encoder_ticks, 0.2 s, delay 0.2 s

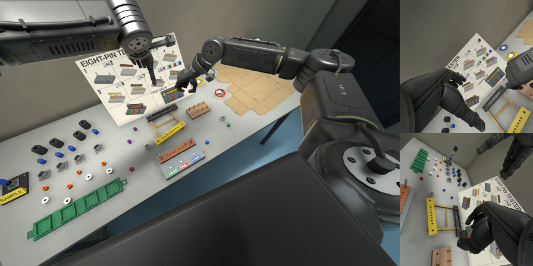R joints 78 52 -84 95 97 -51 -24, 552 -161 1004, 0 3 -100, 48 88 3, 6, tips 15 26 91, 15 53 92, 6 36 62, -8 34 55, -18 33 50. L joints 111 10 -106 89 74 -71 84, 567 -47 1120, 0 0 -100, -100 0 0, 81, tips 13 10 103, 18 -89 104, 3 -90 105, -11 -90 102, -24 -88 86. Torso joints 780. Base. Camera 117 -29 1434, 47 -21 -86, -40 -92 0
2932,2635,1095,3126,3154,1467,1778,6,15,26,91,15,53,92,6,36,62,-8,34,55,-18,33,50,3316,2160,838,3057,2892,1237,3000,81,13,10,103,18,-89,104,3,-90,105,-11,-90,102,-24,-88,86,780,0,0,2048

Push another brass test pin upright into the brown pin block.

2831,2530,1101,2890,3170,1524,1630,6,15,26,91,15,53,92,6,37,61,-9,34,55,-18,33,49,3316,2160,838,3058,2892,1236,3001,81,13,10,103,18,-89,104,3,-90,105,-11,-90,102,-24,-88,86,780,0,0,2048
